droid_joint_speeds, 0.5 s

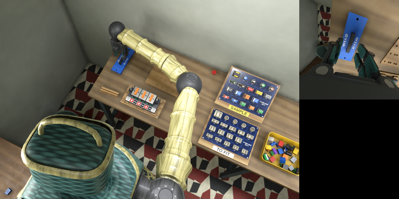R joints 74 0 89 69 76 84 77, 764 252 894, -1 0 -100, -13 -99 1, 45. Torso joints 785. Base. Camera 64 -168 2269, 33 11 -94, 34 -94 1

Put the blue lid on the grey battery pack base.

[-0.03, -0.01, 0.01, -0.04, -0.03, -0.01, -0.02, 0.60, 0.000, 0.000, 0.000, 0.000]
